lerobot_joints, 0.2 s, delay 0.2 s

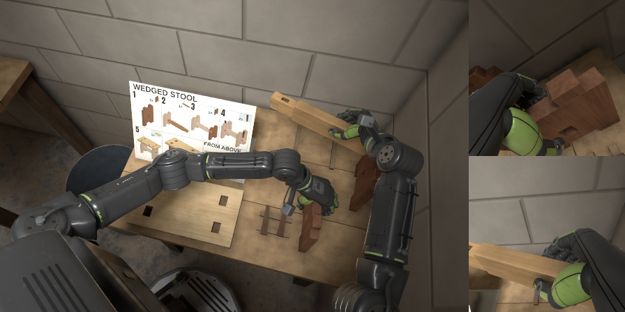R joints 87 21 -70 48 102 -55 23, 692 -50 341, -13 65 -75, 98 20 0, 21, tips 18 35 123, 23 70 125, 4 70 124, -12 82 122, -28 84 109. L joints 64 0 -59 67 59 -67 -4, 543 -129 169, -5 -4 -100, -51 86 -1, 52, tips 15 -14 124, 21 -80 125, 4 -80 125, -12 -81 122, -27 -82 109. Torso joints 475. Base. Camera 203 -159 1036, 33 32 -89, 67 -74 -2
{"right_j1.pos": 87.2, "right_j2.pos": 20.7, "right_j3.pos": -70.3, "right_j4.pos": 48.3, "right_j5.pos": 101.6, "right_j6.pos": -54.8, "right_j7.pos": 22.5, "right_grip.pos": 21, "right_thumb_x.pos": 17.6, "right_thumb_y.pos": 34.6, "right_thumb_z.pos": 122.8, "right_index_x.pos": 23.4, "right_index_y.pos": 70.3, "right_index_z.pos": 125.1, "right_middle_x.pos": 4.2, "right_middle_y.pos": 69.8, "right_middle_z.pos": 123.8, "right_ring_x.pos": -12.5, "right_ring_y.pos": 81.6, "right_ring_z.pos": 121.8, "right_little_x.pos": -27.8, "right_little_y.pos": 83.8, "right_little_z.pos": 109.1, "left_j1.pos": 63.9, "left_j2.pos": -0.1, "left_j3.pos": -59.1, "left_j4.pos": 66.9, "left_j5.pos": 58.8, "left_j6.pos": -67.5, "left_j7.pos": -3.7, "left_grip.pos": 54, "left_thumb_x.pos": 15.1, "left_thumb_y.pos": -13.6, "left_thumb_z.pos": 124.3, "left_index_x.pos": 21.0, "left_index_y.pos": -79.9, "left_index_z.pos": 125.4, "left_middle_x.pos": 4.1, "left_middle_y.pos": -80.3, "left_middle_z.pos": 125.4, "left_ring_x.pos": -12.4, "left_ring_y.pos": -81.0, "left_ring_z.pos": 121.7, "left_little_x.pos": -27.2, "left_little_y.pos": -82.3, "left_little_z.pos": 109.0, "t1.pos": 474.9, "forward.pos": 0.0, "left.pos": 0.0, "turn_left.pos": 0.0}

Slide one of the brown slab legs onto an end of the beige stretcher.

{"right_j1.pos": 87.2, "right_j2.pos": 20.8, "right_j3.pos": -70.2, "right_j4.pos": 48.4, "right_j5.pos": 101.6, "right_j6.pos": -54.8, "right_j7.pos": 22.6, "right_grip.pos": 6, "right_thumb_x.pos": 18.7, "right_thumb_y.pos": 56.0, "right_thumb_z.pos": 113.9, "right_index_x.pos": 22.8, "right_index_y.pos": 60.4, "right_index_z.pos": 122.2, "right_middle_x.pos": 3.8, "right_middle_y.pos": 60.6, "right_middle_z.pos": 120.1, "right_ring_x.pos": -12.5, "right_ring_y.pos": 81.4, "right_ring_z.pos": 121.8, "right_little_x.pos": -27.8, "right_little_y.pos": 83.8, "right_little_z.pos": 109.1, "left_j1.pos": 63.0, "left_j2.pos": -0.2, "left_j3.pos": -59.4, "left_j4.pos": 66.6, "left_j5.pos": 58.3, "left_j6.pos": -66.5, "left_j7.pos": -4.0, "left_grip.pos": 54, "left_thumb_x.pos": 15.2, "left_thumb_y.pos": -13.2, "left_thumb_z.pos": 124.3, "left_index_x.pos": 21.0, "left_index_y.pos": -80.1, "left_index_z.pos": 125.4, "left_middle_x.pos": 4.1, "left_middle_y.pos": -79.6, "left_middle_z.pos": 125.4, "left_ring_x.pos": -12.5, "left_ring_y.pos": -81.1, "left_ring_z.pos": 121.7, "left_little_x.pos": -27.2, "left_little_y.pos": -82.4, "left_little_z.pos": 108.9, "t1.pos": 474.9, "forward.pos": 0.0, "left.pos": 0.0, "turn_left.pos": 0.0}
